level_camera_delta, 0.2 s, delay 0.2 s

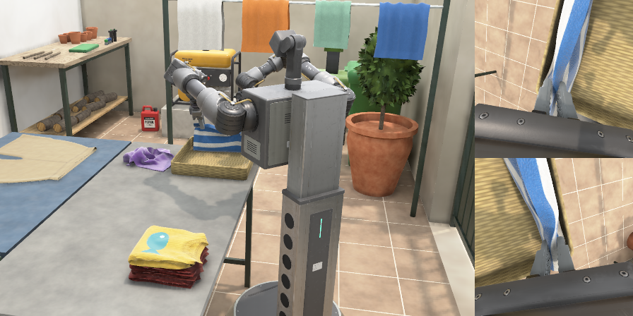R 39 802 2365, -4 94 34, 20 -32 93, 12. L -161 781 2396, 15 94 31, -13 33 -94, 11. Base. Camera 923, 1 37 93, 100 -1 0

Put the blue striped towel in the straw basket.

R496519476505501499495 L495525469504500499496 B500500500
